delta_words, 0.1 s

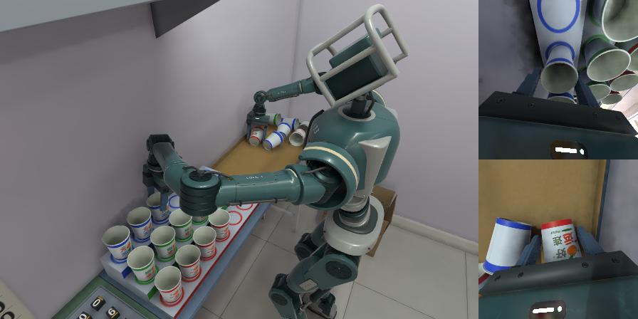R 80 815 1271, -10 96 -28, -95 -1 30, 71. L -277 686 685, -17 97 -17, 70 0 -72, 65. Base. Camera 1703, 0 60 80, 100 1 0

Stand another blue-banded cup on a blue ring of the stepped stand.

R down 3 tipaway 0 close 21 L down 2 tipaway 0 open 17
